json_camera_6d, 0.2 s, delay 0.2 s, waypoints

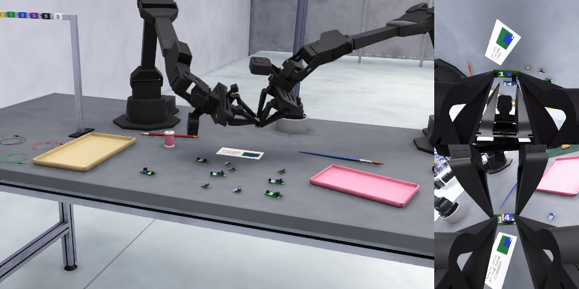R 87 -66 1203, 84 40 37, 9 57 -82, 25. L 111 -65 1210, -54 72 44, 9 57 -81, 34. Camera 413, 2 -95 -30
{"right": {"position": [0.087, -0.066, 1.203], "rotation": [0.539, -0.716, -0.444, 0.085, 0.571, -0.817], "gripper": 0.025}, "left": {"position": [0.111, -0.065, 1.210], "rotation": [0.836, 0.400, 0.376, 0.092, 0.573, -0.814], "gripper": 0.034}}

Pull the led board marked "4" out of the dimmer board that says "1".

{"right": {"position": [0.093, -0.064, 1.204], "rotation": [0.539, -0.716, -0.444, 0.085, 0.571, -0.817], "gripper": 0.025}, "left": {"position": [0.110, -0.063, 1.211], "rotation": [0.837, 0.399, 0.375, 0.093, 0.571, -0.816], "gripper": 0.024}}
